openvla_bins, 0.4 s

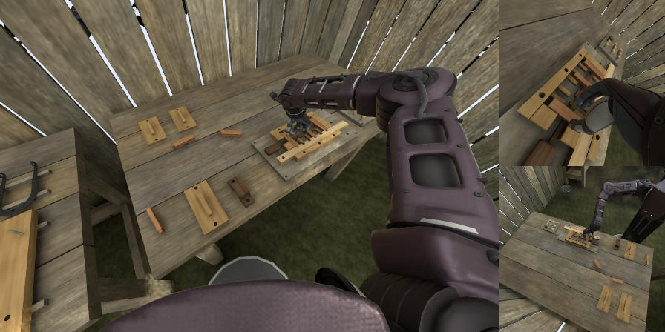R 169 -134 655, -15 64 75, 82 -34 46, 29, tips 13 19 105, 20 60 106, 6 60 106, -9 34 55, -18 32 50. Base. Camera 536, 0 -58 -82

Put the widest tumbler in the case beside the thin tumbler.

127 128 126 129 128 128 91 128 128 128 128 128 128 128 128 128 128 128 128 128 128 128 149 107 145
